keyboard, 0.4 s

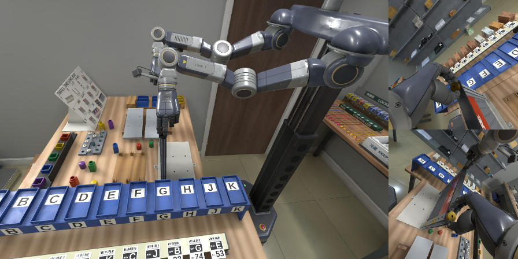R -118 420 851, 0 100 0, 11 0 -99, 20, tips 15 29 124, 24 64 125, 6 65 125, -10 40 61, -21 40 55. L -71 421 533, 0 100 0, -11 0 99, 19, tips 16 -29 124, 24 -63 125, 6 -64 125, -10 -40 61, -21 -40 55. Base. Camera 1610, 6 61 79, 100 -10 0

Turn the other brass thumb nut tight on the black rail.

R> d1 s1 e37 x15 thumb 0 -2 1 index 0 2 1 middle 0 3 2 ring 0 1 -1 little 0 0 -1 L> d1 f1 w1 e37 x15 thumb -2 3 1 index 1 -3 1 middle 0 -3 1 ring 0 -1 -2 little 0 -1 -3
